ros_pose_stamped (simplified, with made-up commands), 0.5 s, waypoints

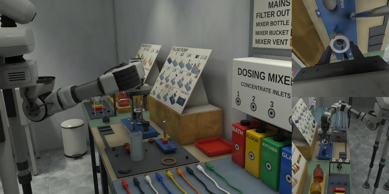R 687 187 108, 0 0 -100, -100 1 0, 57. Base. Camera 315 -1135 485, 29 93 -23, 95 -31 -5
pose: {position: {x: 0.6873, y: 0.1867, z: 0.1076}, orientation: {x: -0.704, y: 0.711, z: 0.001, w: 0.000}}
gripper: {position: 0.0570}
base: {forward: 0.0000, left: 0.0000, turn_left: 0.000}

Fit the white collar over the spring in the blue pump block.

pose: {position: {x: 0.6875, y: 0.1852, z: 0.0848}, orientation: {x: -0.704, y: 0.710, z: 0.001, w: 0.000}}
gripper: {position: 0.0511}
